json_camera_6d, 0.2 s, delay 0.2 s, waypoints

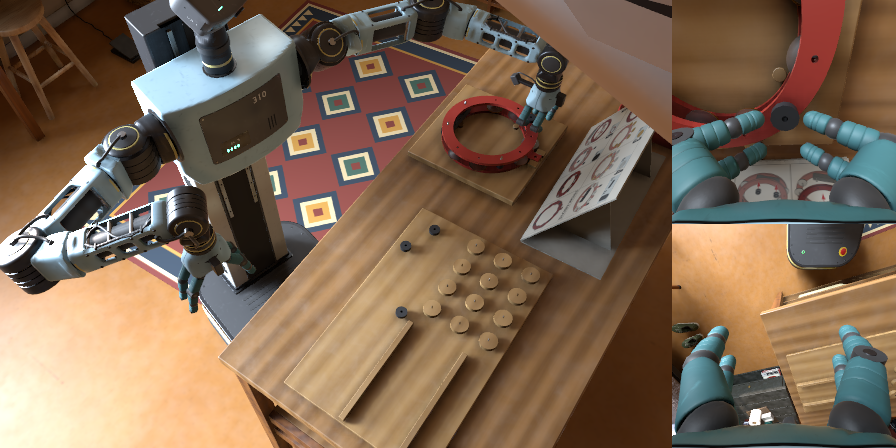R -228 110 1217, 7 58 81, 78 -54 32, 112, tips 19 -66 131, 19 66 131, -19 66 131, -19 -66 131. L 507 -252 1604, 6 58 81, 63 -65 42, 33, tips 19 25 109, 19 -25 109, -19 -25 109, -19 25 109. Base. Camera 1248, -7 -58 -81
{"right": {"position": [-0.228, 0.110, 1.217], "rotation": [-0.620, -0.611, 0.492, 0.782, -0.537, 0.317], "gripper": 0.112, "thumb": [0.019, -0.066, 0.131], "index": [0.019, 0.066, 0.131], "middle": [-0.019, 0.066, 0.131], "ring": [-0.019, -0.066, 0.131]}, "left": {"position": [0.507, -0.252, 1.604], "rotation": [-0.774, -0.487, 0.405, 0.631, -0.652, 0.421], "gripper": 0.033, "thumb": [0.019, 0.025, 0.109], "index": [0.019, -0.025, 0.109], "middle": [-0.019, -0.025, 0.109], "ring": [-0.019, 0.025, 0.109]}, "base": [0.000, 0.000, 0.000]}

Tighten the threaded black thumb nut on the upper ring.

{"right": {"position": [-0.228, 0.110, 1.217], "rotation": [-0.620, -0.611, 0.493, 0.781, -0.539, 0.315], "gripper": 0.112, "thumb": [0.019, -0.066, 0.131], "index": [0.019, 0.066, 0.131], "middle": [-0.019, 0.066, 0.131], "ring": [-0.019, -0.066, 0.131]}, "left": {"position": [0.509, -0.268, 1.616], "rotation": [-0.881, 0.413, -0.230, -0.468, -0.696, 0.544], "gripper": 0.034, "thumb": [0.019, 0.025, 0.110], "index": [0.019, -0.026, 0.110], "middle": [-0.019, -0.024, 0.109], "ring": [-0.019, 0.025, 0.109]}, "base": [0.000, 0.000, 0.000]}
